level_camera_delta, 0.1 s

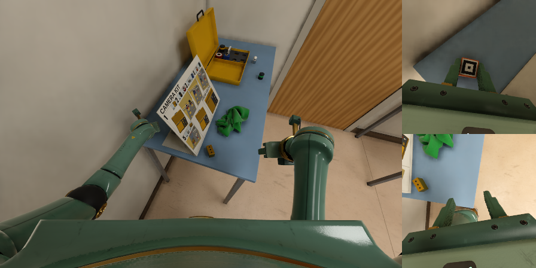R 252 491 255, 0 91 41, 100 -1 1, 59. L -269 643 471, -20 76 61, 95 1 30, 33. Base. Head 0 56. Camera 676, 0 83 56, 100 0 0

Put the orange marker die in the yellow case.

L497473489500500500490
